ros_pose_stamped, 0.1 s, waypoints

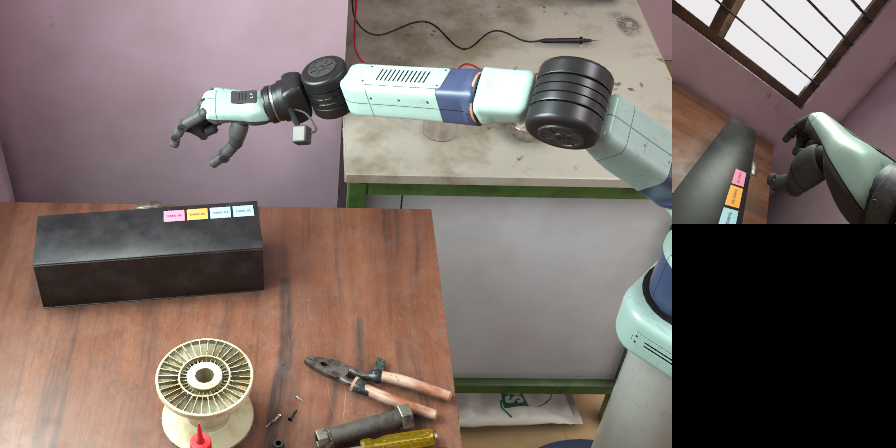R 684 499 227, 36 42 -83, 59 60 55, 36, tips 15 12 124, 15 82 125, 6 44 74, -10 40 66, -21 39 59. Camera -292 1249 1229, 48 -54 -69, -72 -69 4
pose: {position: {x: 0.6843, y: 0.4988, z: 0.2269}, orientation: {x: 0.358, y: 0.888, z: 0.273, w: 0.092}}
gripper: {position: 0.0355}
thumb: {thumb_x: 0.0152, thumb_y: 0.0123, thumb_z: 0.1243}
index: {index_x: 0.0152, index_y: 0.0817, index_z: 0.1253}
middle: {middle_x: 0.0059, middle_y: 0.0440, middle_z: 0.0744}
ring: {ring_x: -0.0100, ring_y: 0.0402, ring_z: 0.0662}
little: {little_x: -0.0208, little_y: 0.0390, little_z: 0.0594}

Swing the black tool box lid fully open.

pose: {position: {x: 0.7127, y: 0.5207, z: 0.1955}, orientation: {x: 0.311, y: 0.894, z: 0.305, w: 0.102}}
gripper: {position: 0.0353}
thumb: {thumb_x: 0.0153, thumb_y: 0.0122, thumb_z: 0.1243}
index: {index_x: 0.0144, index_y: 0.0813, index_z: 0.1255}
middle: {middle_x: 0.0059, middle_y: 0.0439, middle_z: 0.0738}
ring: {ring_x: -0.0100, ring_y: 0.0402, ring_z: 0.0664}
little: {little_x: -0.0206, little_y: 0.0389, little_z: 0.0593}
